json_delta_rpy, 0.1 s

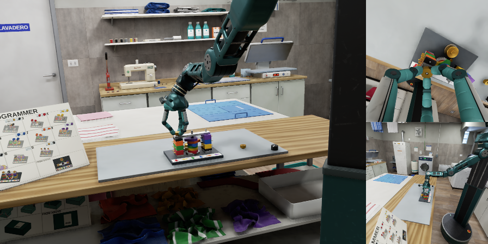R 529 -293 128, 0 0 -100, -74 -67 0, 19, tips 0 -19 150, 16 9 150, -14 8 151. Base. Camera -143 789 473, 50 -83 -23, -86 -50 -5

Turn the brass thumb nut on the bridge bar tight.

{"arm": {"position": {"x": -0.1, "y": 0.2, "z": 0.5}, "rotation": {"roll": -0.3, "pitch": 0.0, "yaw": -8.9}, "grip": 0.10}}
